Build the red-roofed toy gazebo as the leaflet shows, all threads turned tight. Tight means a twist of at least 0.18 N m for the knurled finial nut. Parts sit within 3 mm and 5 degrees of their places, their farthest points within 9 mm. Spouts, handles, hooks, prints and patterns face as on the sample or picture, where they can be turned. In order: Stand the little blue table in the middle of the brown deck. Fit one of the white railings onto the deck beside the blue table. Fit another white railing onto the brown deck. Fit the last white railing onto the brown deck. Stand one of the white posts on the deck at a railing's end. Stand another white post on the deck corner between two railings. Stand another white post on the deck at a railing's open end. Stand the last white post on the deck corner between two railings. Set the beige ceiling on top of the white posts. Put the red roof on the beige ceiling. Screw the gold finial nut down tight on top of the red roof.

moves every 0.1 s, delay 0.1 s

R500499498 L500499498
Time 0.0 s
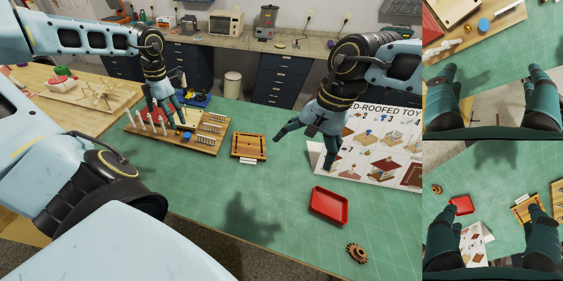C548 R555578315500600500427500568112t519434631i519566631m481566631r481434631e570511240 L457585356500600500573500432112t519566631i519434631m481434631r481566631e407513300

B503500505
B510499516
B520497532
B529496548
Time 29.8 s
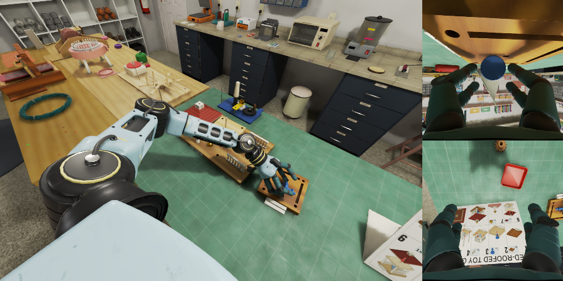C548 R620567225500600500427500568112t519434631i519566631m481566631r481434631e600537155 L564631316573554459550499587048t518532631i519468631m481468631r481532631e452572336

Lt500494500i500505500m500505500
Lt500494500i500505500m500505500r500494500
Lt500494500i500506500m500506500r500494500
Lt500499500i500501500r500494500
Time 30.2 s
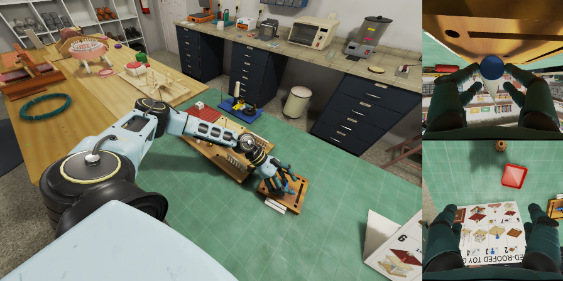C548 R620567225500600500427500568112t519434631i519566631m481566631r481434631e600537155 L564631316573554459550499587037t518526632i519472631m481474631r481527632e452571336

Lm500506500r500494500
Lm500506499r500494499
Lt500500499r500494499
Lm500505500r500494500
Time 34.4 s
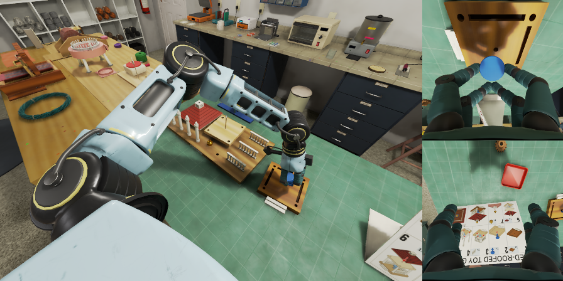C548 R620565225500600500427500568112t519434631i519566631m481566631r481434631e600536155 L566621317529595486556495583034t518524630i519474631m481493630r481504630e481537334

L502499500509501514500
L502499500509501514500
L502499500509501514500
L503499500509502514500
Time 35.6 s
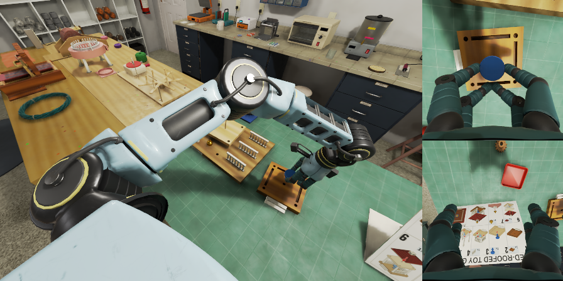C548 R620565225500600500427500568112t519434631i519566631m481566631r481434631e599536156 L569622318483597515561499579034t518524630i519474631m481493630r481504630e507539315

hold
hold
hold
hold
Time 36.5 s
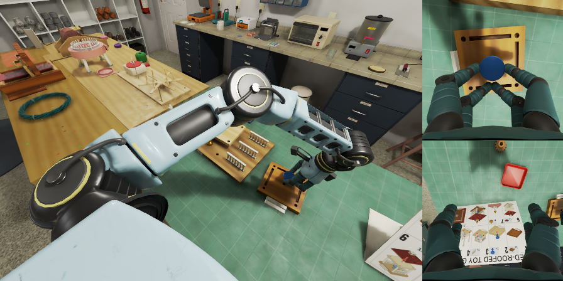C548 R620565225500600500427500568112t519434631i519566631m481566631r481434631e600536155 L569626318480597517561499579034t518524630i519474631m481493630r481504630e509541313

L498505500
L498504500
hold
hold
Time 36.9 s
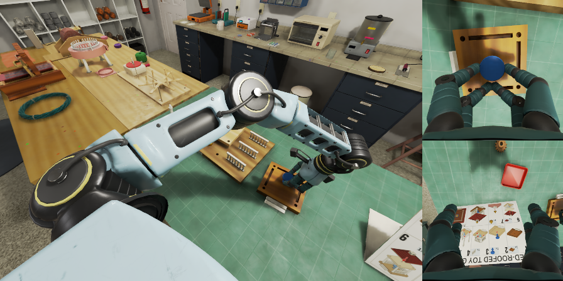C548 R620565225500600500427500568112t519434631i519566631m481566631r481434631e599536156 L569628318480596517561499579034t518524630i519474631m481493630r481504630e510543313

L499501500
hold
L499502500
L498502500
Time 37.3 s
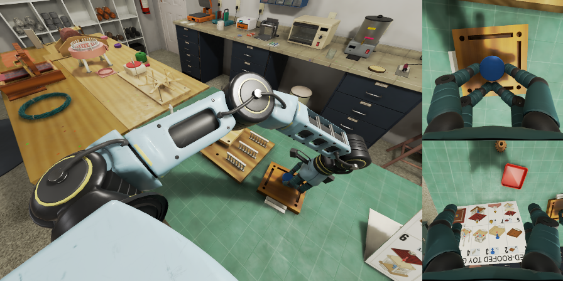C548 R620565225500600500427500568112t519434631i519566631m481566631r481434631e600536156 L569628318480596517561499579034t518524630i519474631m481493630r481504630e510543313

hold
L499499500
L499498500
hold
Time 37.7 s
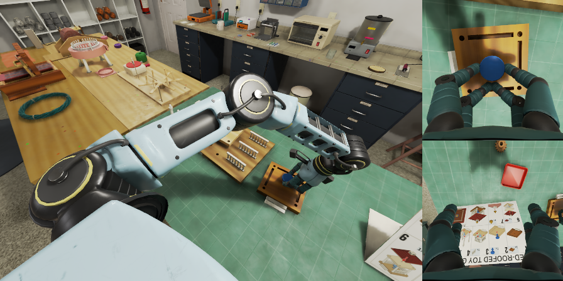C548 R620565225500600500427500568112t519434631i519566631m481566631r481434631e600536156 L569629318480596517561499579034t518524630i519474631m481493630r481504630e510544313

hold
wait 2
L498499500t500494499i500510498m500509496r500491496
Lt500499500i500502500m500501500r500498500
Lt500502500i500498500m500498500r500502500
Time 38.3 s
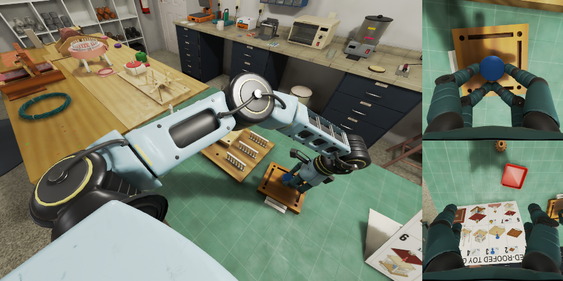C548 R620565225500600500427500568112t519434631i519566631m481566631r481434631e600536156 L569629318480597517561499579034t518525630i519474631m481493630r481504630e510543313

Lt500504500i500496500m500496500r500504500
Lt500508500i500492500m500489500r500511500
Lt500514500i500486499m500476500r500527500
Lt500508500i500492500
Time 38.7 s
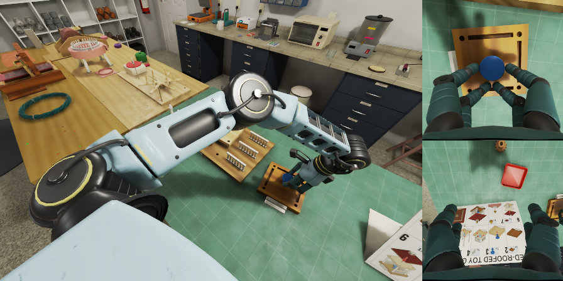C548 R620565225500600500427500568112t519434631i519566631m481566631r481434631e600536156 L569629318480596517561499579042t518529631i519470631m481489631r481509631e510543313

Lt500501500i500499500m500484500
Lm500492500
Lr500504500
Li500502500
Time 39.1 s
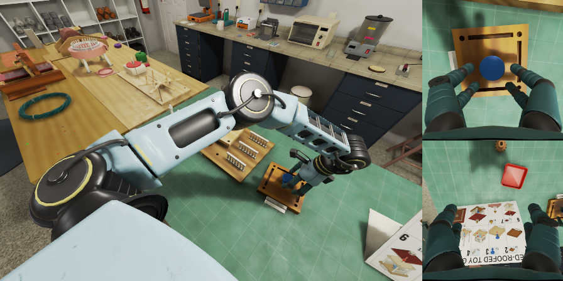C548 R620565225500600500427500568112t519434631i519566631m481566631r481434631e600536156 L569629318480596517561499579055t518535631i519464631m481468631r481532631e510543313

hold
L498497500
L498491500
L498485500
L499483500
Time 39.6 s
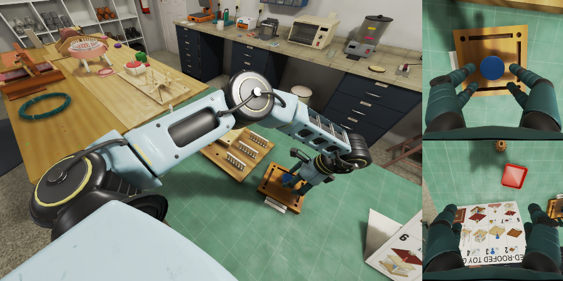C548 R620565225500600500427500568112t519434631i519566631m481566631r481434631e599536155 L568627318480596517561499579053t518534631i519465631m481466631r481534631e509543313

L499485500t500495500i500505500m500505500r500495500
L498490500498500498500
L498495500497500497500t500495500i500505500m500505500r500495500
L498498500496500495500t500495500i500505500m500505500r500495500
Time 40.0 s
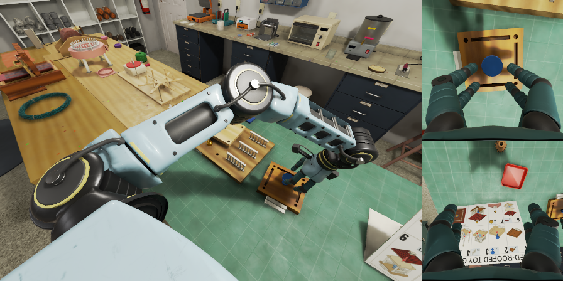C548 R620565225500600500427500568112t519434631i519566631m481566631r481434631e599536156 L569623318481597516561499579045t518530631i519469631m481470631r481530631e508540314

L498499500496500495500t500495500i500505500m500505500r500495500
L498499500496500495500t500495500i500505500m500505500r500495500
L498499500495500495500t500495500i500505500m500505500r500495500
L498499500495500495500t500495500i500505500m500505500r500494500
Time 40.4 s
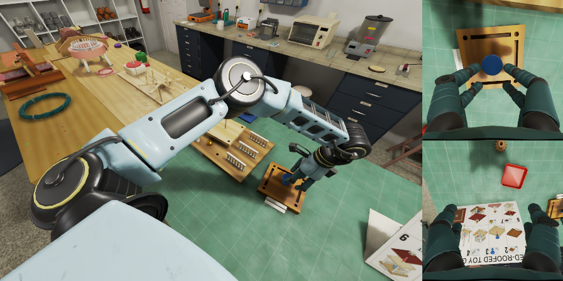C548 R620565225500600500427500568112t519434631i519566631m481566631r481434631e600536155 L569622318486598511561499579034t518525631i519474631m481475631r481525631e506538317

L497500500495500495500t500495500i500505500m500505500r500495500
L497500500496500495500t500495500i500505500m500505500r500495500
L498499500496500494500t500495500i500505500m500505500r500495500
L498499501496500494500t500495500i500505500m500505500r500495500
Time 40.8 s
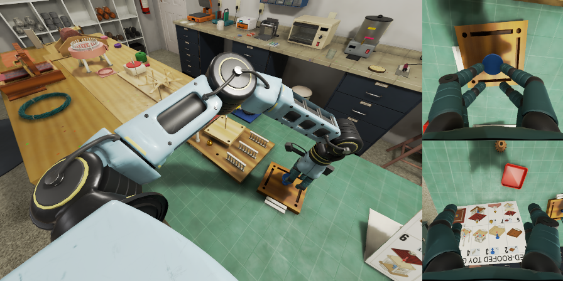C548 R620565225500600500427500568112t519434631i519566631m481566631r481434631e600536155 L568623318492600506561500579023t518519631i519480631m481481631r481520631e502538320

L498499500496500495500t500495500i500505500m500505500r500495500
L498499501496500496500t500495500i500505500m500505500r500495500
L498500500497500496500t500495500i500505500m500505500r500495500
Lt500495500i500505500m500505500r500495500
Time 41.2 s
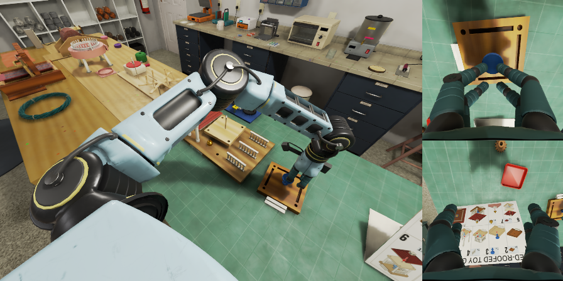C548 R620565225500600500427500568112t519434631i519566631m481566631r481434631e600536155 L569622318498600501561500579011t518513631i519485631m481486631r481514631e499538323

Lt500495500i500505500m500505500r500495500
Lt500495500i500505500m500505500r500495500
Lt500495500i500505500m500505500r500495500
Li500505500m500505500r500495500
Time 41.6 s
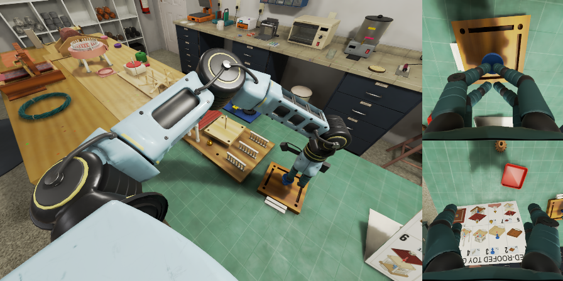C548 R620565225500600500427500568112t519434631i519566631m481566631r481434631e600536155 L568623318500600501561500579000t518507631i519491631m481492631r481508631e498538324

Lt500498499i500503499m500503499r500497499
Lt500496498i500507497m500507497r500493497
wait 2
L499502499499500500500
L499506499
L499508499
